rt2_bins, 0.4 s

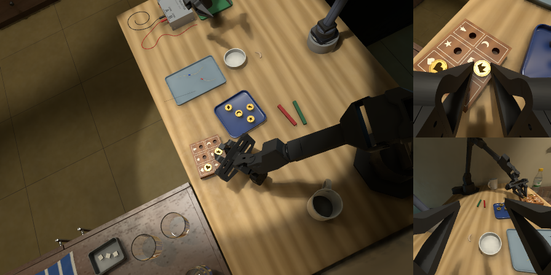R 306 -149 212, -14 98 -10, 99 14 -8, 66. L 506 210 35, 33 -61 -72, -88 -47 -1, 24. Camera 533 509 938, -1 -37 -93, -89 42 -16

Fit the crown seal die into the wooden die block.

0 128 128 128 128 128 128 0 129 130 128 128 128 129 106
